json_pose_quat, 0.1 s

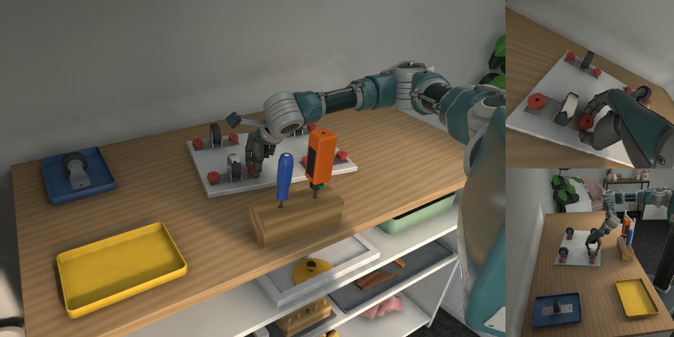R 524 -327 38, 8 6 -99, 56 -83 -1, 33, tips 16 23 124, 24 71 126, 6 71 125, -10 40 65, -22 39 59. Base. Camera 232 443 557, 30 -79 -54, -93 -37 3
{"arm": {"position": [0.524, -0.327, 0.038], "rotation": [0.019, -0.956, -0.290, -0.048], "gripper": 0.033, "thumb": [0.016, 0.023, 0.124], "index": [0.024, 0.071, 0.126], "middle": [0.006, 0.071, 0.125], "ring": [-0.010, 0.040, 0.065], "little": [-0.022, 0.039, 0.059]}, "base": [0.000, 0.000, 0.000]}

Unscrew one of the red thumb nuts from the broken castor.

{"arm": {"position": [0.526, -0.327, 0.038], "rotation": [0.000, -0.998, -0.037, -0.048], "gripper": 0.032, "thumb": [0.015, 0.025, 0.124], "index": [0.024, 0.069, 0.125], "middle": [0.006, 0.069, 0.125], "ring": [-0.010, 0.040, 0.066]}}
